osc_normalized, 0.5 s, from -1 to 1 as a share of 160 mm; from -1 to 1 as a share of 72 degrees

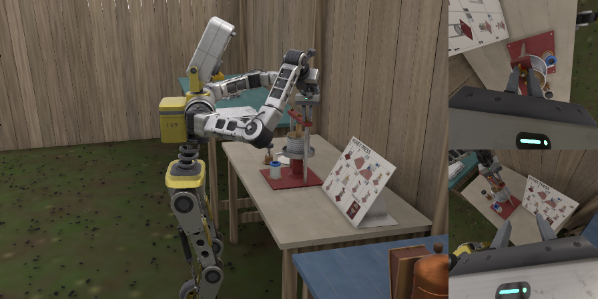R 476 -188 584, 38 65 -66, 87 -50 0, 52. L 551 224 353, 0 -1 -100, -95 30 -1, 16. Base. Camera 152 -1862 946, 0 94 -33, 100 -1 -3

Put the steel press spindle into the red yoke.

[0.000, 0.000, 0.000, 0.000, 0.000, 0.000, 0.05, -0.003, 0.000, 0.018, 0.000, -0.001, 0.003, -0.02, 0.000, 0.000, 0.000]
